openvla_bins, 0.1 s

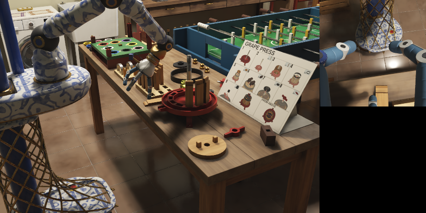R -132 -85 1514, -62 77 16, 10 -12 99, 104, tips 0 -38 146, 32 19 146, -91 53 133. Base. Camera 707, -4 -89 -45

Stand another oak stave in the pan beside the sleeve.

130 128 129 130 131 122 187 128 128 128 128 128 128 128 128 128 128 128 128
